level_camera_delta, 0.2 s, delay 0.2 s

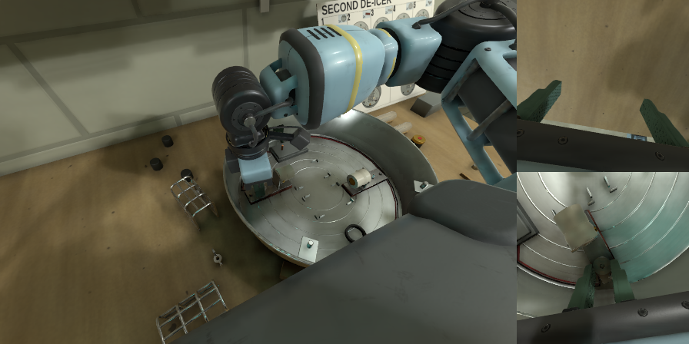R 0 373 259, 12 99 3, 19 1 -98, 22. L -465 264 -58, 1 100 0, 90 -1 43, 110. Base. Head -26 52. Camera 413, 0 78 62, 100 0 0

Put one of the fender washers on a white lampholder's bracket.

R500503500500500500478 B500500500 E500500
